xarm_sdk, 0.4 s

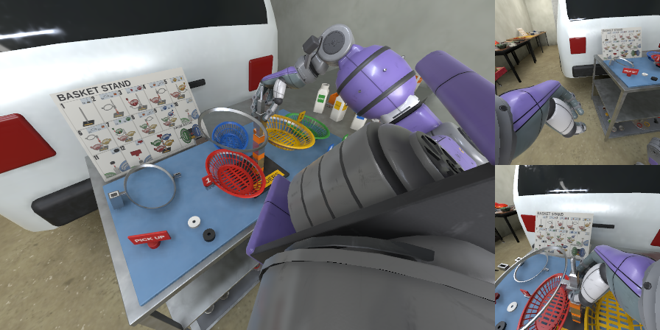R 267 -525 1025, 25 49 -83, 86 -51 -4, 21, tips 14 25 124, 23 61 126, 6 62 125, -10 43 56. L 309 333 947, -17 -47 -87, -94 34 0, 15, tips 15 -32 125, 24 -61 125, 7 -62 125, -10 -40 66. Base. Head -69 44. Camera 129 -77 1276, 27 -67 -69, -93 -37 0
right.set_servo_cartesian([267.0, -525.5, 1024.8, -177.3, -33.4, 58.1])
right.set_gripper_position(190)
right.move_thumb(14.1, 25.4, 124.5)
right.move_index(23.4, 61.4, 126.0)
right.move_middle(6.0, 62.5, 125.4)
right.move_ring(-10.2, 43.2, 55.9)
left.set_servo_cartesian([309.4, 333.4, 947.2, 179.8, -29.9, -109.7])
left.set_gripper_position(132)
left.move_thumb(15.5, -31.6, 124.8)
left.move_index(23.5, -61.2, 125.3)
left.move_middle(6.6, -61.7, 125.4)
left.move_ring(-10.0, -39.9, 65.9)
base.move(0.0, 0.0, 0.0)
head.move(-68.5, 43.6)

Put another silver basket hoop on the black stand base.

right.set_servo_cartesian([266.9, -525.1, 997.9, -177.4, -33.4, 58.1])
right.set_gripper_position(60)
right.move_thumb(17.9, 49.8, 117.3)
right.move_index(21.1, 45.4, 120.0)
right.move_middle(5.5, 54.0, 122.2)
right.move_ring(-10.2, 43.3, 55.9)
left.set_servo_cartesian([309.3, 333.2, 947.4, 179.8, -29.9, -109.8])
left.set_gripper_position(130)
left.move_thumb(15.4, -31.3, 124.7)
left.move_index(24.0, -61.1, 125.7)
left.move_middle(6.6, -61.0, 125.5)
left.move_ring(-10.0, -39.9, 66.0)
base.move(0.1, -0.1, 0.0)
